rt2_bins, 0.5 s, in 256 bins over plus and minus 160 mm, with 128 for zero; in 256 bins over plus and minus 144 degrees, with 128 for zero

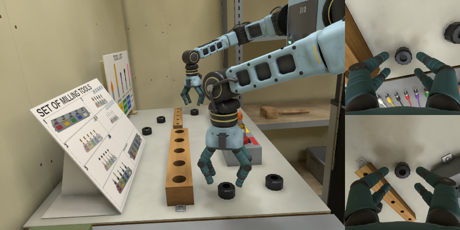R 451 -383 66, -1 0 -100, -87 49 1, 51, tips 19 -34 131, 19 33 131, -19 33 131, -19 -33 131. L 401 301 53, 1 0 -100, -97 24 -1, 50, tips 19 33 131, 19 -33 131, -19 -33 131, -19 33 131. Base. Camera 474 827 376, 7 -95 -29, -100 -5 -9

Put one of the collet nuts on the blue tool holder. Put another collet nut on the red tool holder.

0 128 128 125 128 128 128 138 128 128 128 128 128 128 128 128 128 128 128 128 128 128 128 128 128 128 140 128 128 128 128 128 128 128 128 128 128 128 128 128 128 128
